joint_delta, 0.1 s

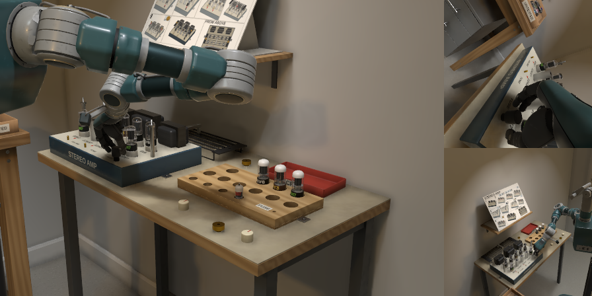R joints 67 55 -100 136 25 -52 23, 392 -45 890, 35 -13 -93, 35 94 0, 39, tips 14 21 124, 23 75 125, 6 74 125, -10 41 61, -22 39 55. Torso joints 727. Base. Camera -825 -877 1361, 87 38 -31, 40 -92 1

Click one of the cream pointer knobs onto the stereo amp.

R500500500500500500500501t500499500i500499500m500500500r500499503l500500503 B500500500
